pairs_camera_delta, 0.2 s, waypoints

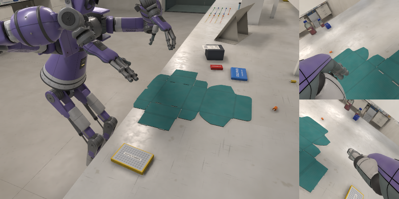R -140 -79 741, 2 83 55, 93 18 -31, 28, tips 55 104 75, 26 140 101, 4 153 102, -18 145 97. L 53 -270 1025, -7 88 47, -82 -32 47, 96, tips 15 12 123, 21 -106 124, 4 -106 125, -13 -107 122. Base. Camera 1479, -2 -83 -55

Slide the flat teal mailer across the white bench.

R: position x=+0 y=-1 z=+0 grip=+1 thumb thumb_x=+1 thumb_y=+0 thumb_z=+0 index index_x=+0 index_y=+3 index_z=-4 middle middle_x=-1 middle_y=+0 middle_z=+0 ring ring_x=+0 ring_y=-1 ring_z=+1 | L: position x=+41 y=+16 z=+6 rotation rx=-7.7 ry=+8.4 rz=+4.6 | base forward=+0 left=+0 turn_left=+0.0
